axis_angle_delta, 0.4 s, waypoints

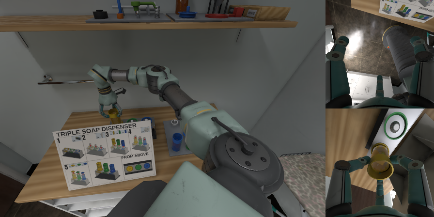R 627 -275 201, 0 0 -100, -74 67 0, 50, tips 0 -32 145, 30 17 146, -27 17 146. L 431 142 482, 0 0 -100, 0 -100 0, 142, tips 0 82 147, 71 -41 147, -71 -41 147. Base. Head -50 41. Camera 82 -65 693, 48 -57 -66, -76 -65 0

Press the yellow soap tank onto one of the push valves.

right position: 0.0 0.0 0.1; rotation: 0.39 0.03 -0.92 0.9; gripper: 6.0; thumb: 0.0 -0.6 0.0; index: 0.5 0.3 0.0; middle: -0.6 0.3 0.0
left position: -0.1 0.1 0.0; rotation: -0.51 -0.85 0.09 0.1
base: 0.0 0.0 0.0
head: 0.1 0.0
